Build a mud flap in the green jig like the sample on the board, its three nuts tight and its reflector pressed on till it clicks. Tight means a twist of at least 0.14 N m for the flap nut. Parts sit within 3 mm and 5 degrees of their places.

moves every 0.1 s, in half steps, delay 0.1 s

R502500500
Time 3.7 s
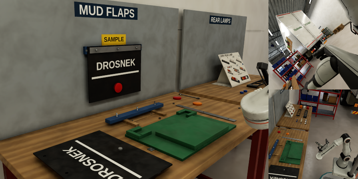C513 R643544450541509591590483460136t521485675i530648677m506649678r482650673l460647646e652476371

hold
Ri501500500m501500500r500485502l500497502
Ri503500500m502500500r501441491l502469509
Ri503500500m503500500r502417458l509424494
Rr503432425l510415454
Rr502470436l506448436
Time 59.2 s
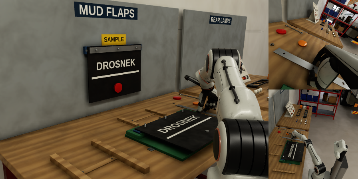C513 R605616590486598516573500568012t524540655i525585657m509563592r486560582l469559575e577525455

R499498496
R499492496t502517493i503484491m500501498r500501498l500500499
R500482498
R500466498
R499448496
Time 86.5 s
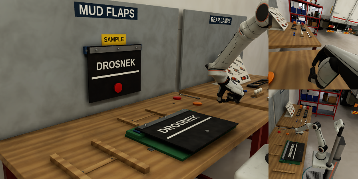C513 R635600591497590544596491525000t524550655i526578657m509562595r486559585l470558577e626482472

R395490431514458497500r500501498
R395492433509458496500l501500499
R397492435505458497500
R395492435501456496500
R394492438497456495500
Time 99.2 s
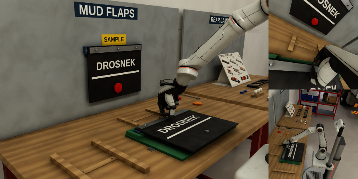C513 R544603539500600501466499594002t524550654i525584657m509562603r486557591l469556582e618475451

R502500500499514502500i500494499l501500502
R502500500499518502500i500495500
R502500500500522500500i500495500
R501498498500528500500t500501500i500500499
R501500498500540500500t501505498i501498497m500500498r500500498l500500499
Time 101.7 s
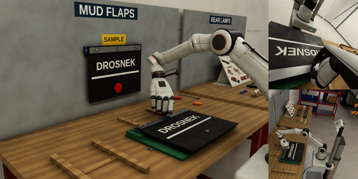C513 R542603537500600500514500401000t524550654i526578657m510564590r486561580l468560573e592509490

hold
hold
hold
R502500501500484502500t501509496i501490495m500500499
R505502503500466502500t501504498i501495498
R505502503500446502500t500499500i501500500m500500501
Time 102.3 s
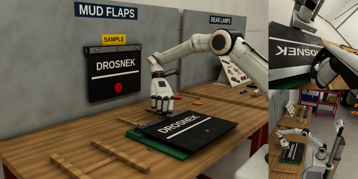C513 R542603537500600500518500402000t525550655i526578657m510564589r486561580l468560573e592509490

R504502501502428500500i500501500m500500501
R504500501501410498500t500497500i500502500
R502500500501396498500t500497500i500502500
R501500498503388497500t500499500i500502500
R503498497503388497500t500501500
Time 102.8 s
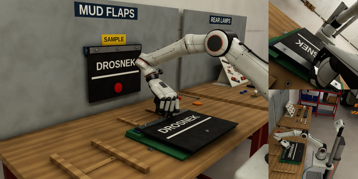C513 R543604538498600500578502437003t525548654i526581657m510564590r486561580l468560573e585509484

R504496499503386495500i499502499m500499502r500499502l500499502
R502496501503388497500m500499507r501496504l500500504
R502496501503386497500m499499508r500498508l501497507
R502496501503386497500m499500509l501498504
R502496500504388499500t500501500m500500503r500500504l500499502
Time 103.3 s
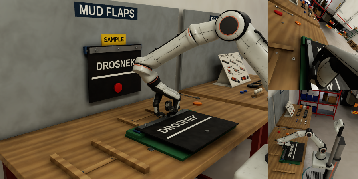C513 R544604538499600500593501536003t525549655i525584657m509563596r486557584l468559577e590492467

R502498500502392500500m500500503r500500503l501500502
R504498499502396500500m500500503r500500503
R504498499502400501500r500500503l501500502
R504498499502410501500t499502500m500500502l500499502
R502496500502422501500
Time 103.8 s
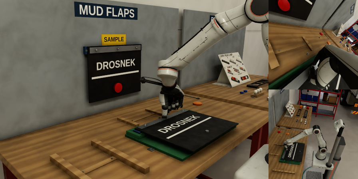C513 R544604539500600499521501598003t525548655i525584657m509562602r486558591l469557581e608479454

R502498500502428501500
R502498501502442501500
R502498501501470504500
Rt500501499
R502498500500500502500
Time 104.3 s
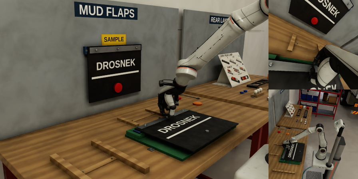C513 R544604539500600500466500594002t524550655i525584657m509562603r486557592l469556582e617476452

hold
hold
R502498500500504500500t501500500i500495500m500500503r500500502l501499502
R502498500500508500500
R502498500500514500500i500495500
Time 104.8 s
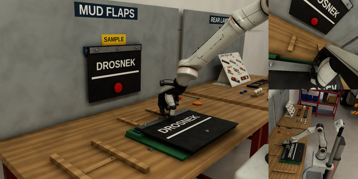C513 R544604539499600500467500594001t524550654i525583657m509562604r486557592l469556583e618476451

R502500500500518500500i501495500
R500500498500522500500i501495500
R501500498500528500500t500502499i500498498
R501500498500538500500t500504498i500497497m500500497r500500498l500501498
R501502498500552500500t501506498i501496497m500500496r500500496l501501497
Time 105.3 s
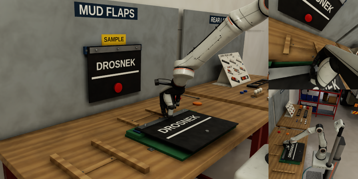C513 R544603539499600500485499599000t524549655i526578658m509562606r486557594l470555584e615476451

R501500498498572500500m500499495r500500496l501501497
R501500498498588499500t501506498i501495498m500500496r500500496l500501497
R500500498498598499500t501507498i501494498m500500496r500501496l500501497
R500502498498604499500
R500502498498608499500t502508497i501493497m500500496r500501497l500500497
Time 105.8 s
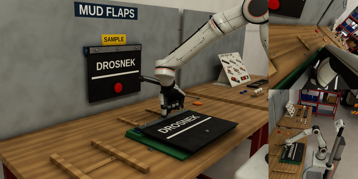C513 R544603539498600501552500586000t524549655i526578657m509562599r486558588l470557579e603482457

R498502499498608500500t502509496i501493496r499501497l500501497
R498502499496612501500t502510496m500501497r499501497
R498502500496614501500t502510495i501491495m500501497r500501497
R498502500496610501500
R498502500497610503500t502511495i502490494m500501497r500501498l501500498
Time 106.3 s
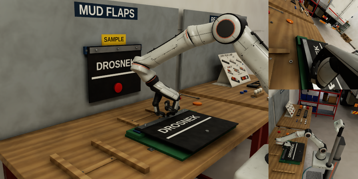C513 R544603537500600501600501499000t524550655i526579658m509563594r486559583l469558576e586499472

R499504502497612503500
R499504504497614503500i502489494m500500498r499501498l500501498
R501502504499608504500
R503502503499604504500
R503502503497584505500t502511495m500501499r500501499l500500499
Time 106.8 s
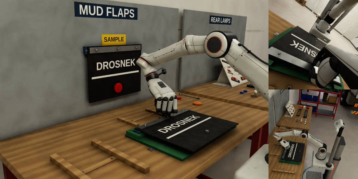C513 R543603537501600501550501413000t524551655i526579657m509563590r485560581l469559573e587511488

R503502503497542505500
hold
hold
R502498500500500500500
hold
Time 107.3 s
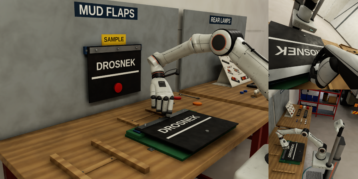C513 R542603537500600500514500401000t525551655i526579657m509564590r486561580l468559572e592509491

hold
hold
R502498500
hold
hold
hold
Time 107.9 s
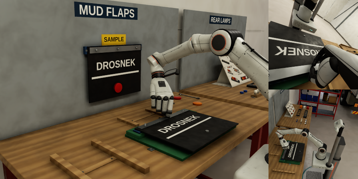C513 R542603537500600500513500401000t526551655i526579657m509564589r486561580l468559572e592509491

hold
R504500499500484502500t500506497i501494497
R506502501500466502500t499500500i500499500
R506502501502446500500t500499500i500501500
R504502499502430500500t501498500i500502500
R501502498501410498500t501497500i500503500
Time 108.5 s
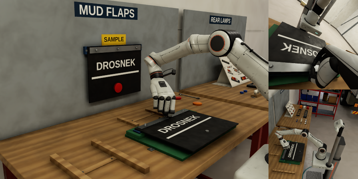C513 R543603538499600500536501407000t525551655i526580658m509564589r486561580l468559572e590510489

R501500498501396498500
R501498498503390497500t500499500i500502500
R504496499503388497500t500501500m500500501r500500501l500500501
R504496499503386495500t499501500i499502499m500498507r500500504l500499502
R502496500503388495500i500501499m500497511r500499506l501497507
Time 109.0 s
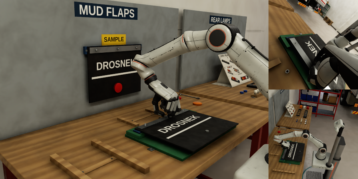C513 R543604538498600500597502474004t526548655i526583658m509564590r486561580l468559573e585503477

R502496501503390497500m499498511r500498506l501498504
R502498501504388499500m499498505r500499504l502498507
R502498500504390499500m500500503r500500503l501499506
R502498500504394499500t499501500m500501502r500500503
R502498500502396500500r500500503
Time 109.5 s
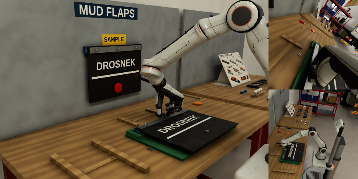C513 R544604539500600500571501571002t525549655i526584657m509561602r486559588l469555582e597486460

R502498500502402501500r500499502
R502498500502410501500t499502499
R504498499502422501500r500499501
R502498500500428502500r500499501
R502498500501444504500r500499501
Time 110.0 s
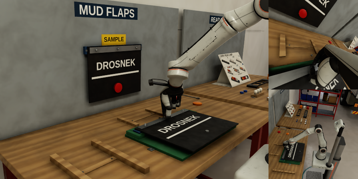C513 R544604539501600500491500600003t524549655i526584657m509562603r486559591l469555584e614477452

R502496501501472504500r500499501
Rt500501500
R502498500500500502500
R502498500t501501500
Rt501500500
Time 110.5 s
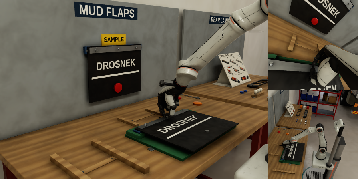C513 R544604539500600500466500594002t524550654i526584657m509562603r486557593l469555584e618476451

R500498500500502500500i500495500m500500502r500500501l501500501
R500498500500506500500t500499500
R502500500500510500500i500495500
R502500500500514500500i501495500
R501498498500518500500i501495500
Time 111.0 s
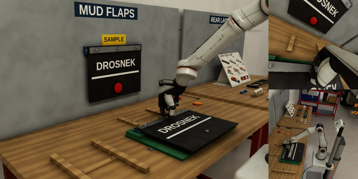C513 R544604539499600500471500596000t524549655i526580657m509561605r486557593l470555585e617476451

R501498498500524500500t500502500i500498499
R501500498500532500500t500504498i500497497m500500498r500500498l500500498
R501500498500544500500m500500496r500500496l500501497
R501500498500560500500t501505499i501495498m500500496l501501496
R501500498498578500500t501505499m500500496r500501496l501501497
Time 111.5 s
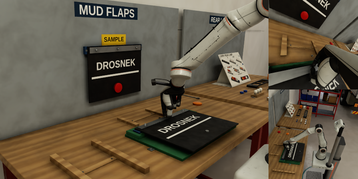C513 R544604539499600500497500600000t524550654i526579657m509562603r486557591l470556583e614477452

R500500498498594500500t501506498i501494497m500500496r500501497l500501497
R500502498498602499500m500500496r500501497l500501497
R499502496498606499500t501507497i501493496m500501496r500501497
R497502497498608499500
R498502499496610501500t501509497m500501497r499501497l500500498
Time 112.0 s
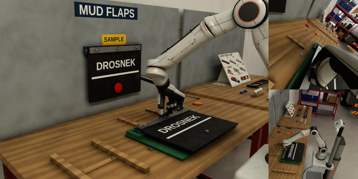C513 R544603538499600501574500568000t524550655i526578657m509562597r486558586l470557578e597485460

R498502499496610501500t502509496i502492495l500501498
R498502500496612501500
R498502500496612501500t502510496i502490495m500500498r500501498l501501498
R499502502497612503500
R500502502497612503500t501510495i502488494m500500497r500501497l500500498
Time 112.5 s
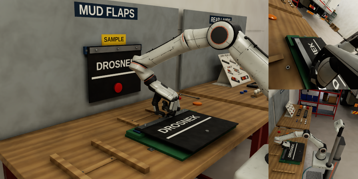C513 R543603537500600501595500470000t524551655i526579657m509563593r486559583l469559575e584504477

R500502502497612503500
R501504504499608504500
R503504503499602504500t501511495i502489494m500501498r500501499l501501499
R503502503499568504500
R503502503499528504500
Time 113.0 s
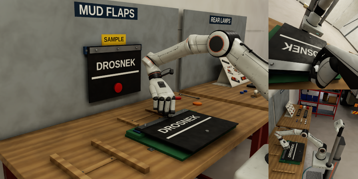C513 R542603537501600501519501402000t524551655i526579657m509564589r486561580l469559573e592509490

R504502501499504504500
hold
R502498500500500500500
hold
hold
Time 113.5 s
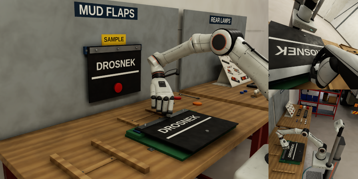C513 R542603537500600500513500401000t524551655i527579658m509564589r486561580l469560573e592509490

hold
R502500500500498502500t501510495
R504500501500484502500t501505498i501495498
R505502503500466502500t500499500i500500501
R506502501500448500500i500501500
R504502501502430500500t500497500i500502499
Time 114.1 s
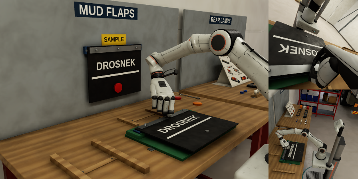C513 R542603538499600500525501403000t524551655i527579658m509564589r486561580l469560573e591509490

R502500500501410498500t500497500i500502499
R501500498501394498500i500503500
R501498498503390495500t500499500
R503496497503388495500t500501500i499503500m500499503r500499502l500499502
R504496499503388497500i499501499m500499508r500498506l499500504
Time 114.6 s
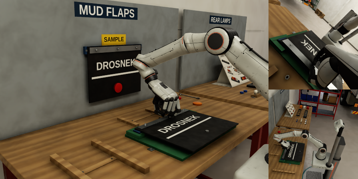C513 R543604538498600500589502455004t524548655i527583658m509564589r486561580l469560573e584506481

R504496499503388497500m500499508r500498505l500498505
R502496500503388497500t500501500m499500509r500498509l501497507
R502498500503388497500m499499507l502497505
R502498500504388499500m500499505r500499504l501498504
R502496500502392500500r500500502l501500502
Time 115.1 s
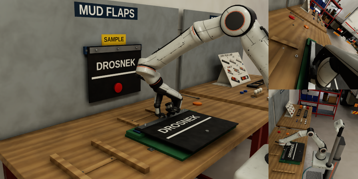C513 R544604538499600500584501554003t525549655i526584657m509562601r486557590l469556581e593489463

R502498500502396500500
R502498501502400501500
R504498499502410501500t500501499
R504496499502422501500t499502499
R502498500502428501500
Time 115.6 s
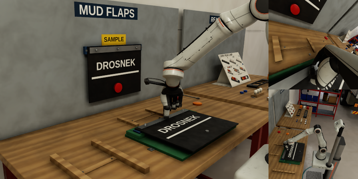C513 R544604539500600499506501600003t525549655i526584657m509562603r486557592l470556583e611478453

R502498500503444503500
R502498501501470504500
Rt500501500
hold
R502498500
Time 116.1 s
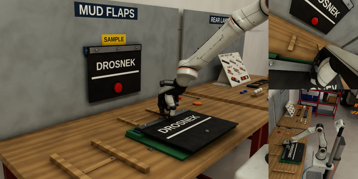C513 R544604539500600500466500594002t524550654i526584657m509562603r486557592l470556583e617476452

R502498500500502500500t501500500i500495500m500500503r500500502l500500502
R502498500500506500500
R502498500500510500500t500499500i500495500
R502498500500514500500i501495500
R501500498500518500500i501495500
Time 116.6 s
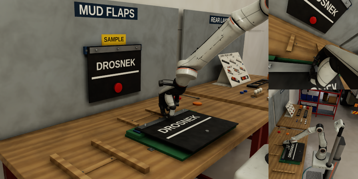C513 R544604539499600500471500596000t524549655i526580657m509561605r486558594l470556585e617476451

R501500498500524500500t500502500i500498499
R501500498500532500500t500505498i500497497m500500498r500500498l501500498
R501500498500544500500m500500496r500500496l501500496
R501500498500560500500t501505498i501495498m500500496r500500496
R501500498498580500500m500500496r500500496l500501497
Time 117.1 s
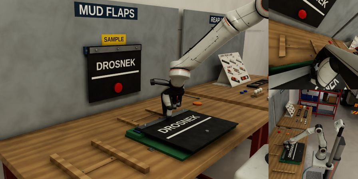C513 R544604539499600500503500600000t524550654i526578657m509562603r486557591l470556582e614477452

R500500498498594500500m500500496r499501497l500501498
R499500496498600499500t501506498i501494497r499501497l500501497
R497500497498604499500m500501497r500501497
R498502499498608499500t501508497i501493496m500501497r500501497l500500498
R498502499496610499500
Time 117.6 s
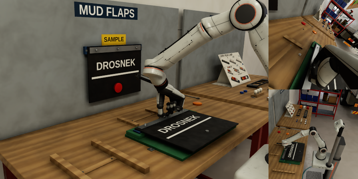C513 R544604538499600501580500560000t524550655i526578657m510562597r486558586l469557578e597485460

R498502499496612501500t502509497i502492496m500500497r500501498l501501498
R498502500496612501500
R498502500497610503500t502509496i502490495m500500497r500501497l501501498
R499502502497612503500
R500504502497610503500t502510495i502489494m500501497r499501497l500500498
